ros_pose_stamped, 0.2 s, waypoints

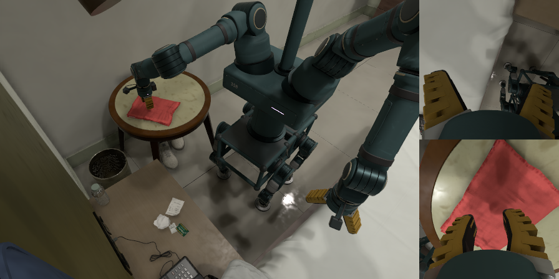R 379 -501 573, 0 -1 -100, -27 -96 0, 42. L 419 430 781, 0 0 -100, 0 -100 0, 87. Camera 877 382 1455, -47 -43 -77, -69 72 2
right_pose: {position: {x: 0.3790, y: -0.5006, z: 0.5730}, orientation: {x: 0.991, y: -0.134, z: 0.001, w: 0.003}}
right_gripper: {position: 0.0421}
left_pose: {position: {x: 0.4194, y: 0.4299, z: 0.7808}, orientation: {x: 1.000, y: 0.000, z: 0.000, w: 0.000}}
left_gripper: {position: 0.0870}

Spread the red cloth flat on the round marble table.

right_pose: {position: {x: 0.3784, y: -0.4806, z: 0.5739}, orientation: {x: 0.977, y: -0.211, z: 0.001, w: 0.003}}
right_gripper: {position: 0.0406}
left_pose: {position: {x: 0.4195, y: 0.4297, z: 0.7813}, orientation: {x: 1.000, y: 0.000, z: 0.000, w: 0.000}}
